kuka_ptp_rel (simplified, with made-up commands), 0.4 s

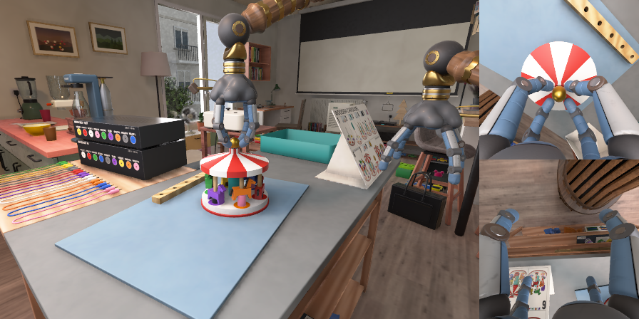R joints 50 -19 -74 118 -20 -111 -74, 407 11 130, 0 0 -100, 0 100 0, 195, tips 0 -110 179, 109 0 179, 0 109 179, -109 0 179. L joints -11 89 123 116 -72 -61 121, 447 541 198, 0 0 -100, 63 77 0, 37, tips 0 29 178, 29 0 178, 0 -28 178, -29 0 179. Torso joints 548. Base. Camera -259 548 346, 96 -3 -28, -3 -100 0

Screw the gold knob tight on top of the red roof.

R: PTP_REL {A1 0.04, A2 0.02, A3 -0.07, A4 0.03, A5 0.01, A6 -0.06, A7 0.01}
L: PTP_REL {A1 1.48, A2 1.96, A3 1.64, A4 -0.06, A5 -1.04, A6 2.18, A7 18.07}
L: GRIP(37.5)
